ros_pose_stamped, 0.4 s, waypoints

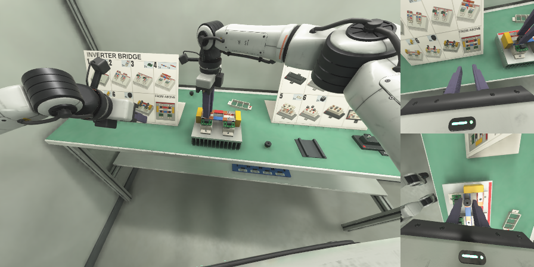R 595 -111 111, 0 0 -100, 87 -49 0, 31. L 548 143 149, 62 -18 -77, -29 -96 0, 32. Base. Camera 149 -12 474, 67 -10 -73, -15 -99 0
right_pose: {position: {x: 0.5955, y: -0.1105, z: 0.1114}, orientation: {x: 0.863, y: 0.506, z: 0.000, w: 0.002}}
right_gripper: {position: 0.0306}
left_pose: {position: {x: 0.5482, y: 0.1432, z: 0.1488}, orientation: {x: 0.930, y: -0.137, z: 0.339, w: 0.049}}
left_gripper: {position: 0.0319}
base: {forward: 0.0000, left: 0.0000, turn_left: 0.000}

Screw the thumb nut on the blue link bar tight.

right_pose: {position: {x: 0.5958, y: -0.1105, z: 0.1117}, orientation: {x: 0.583, y: 0.813, z: -0.001, w: -0.001}}
left_pose: {position: {x: 0.5483, y: 0.1432, z: 0.1489}, orientation: {x: 0.930, y: -0.137, z: 0.339, w: 0.048}}
base: {forward: 0.0003, left: 0.0002, turn_left: 0.000}
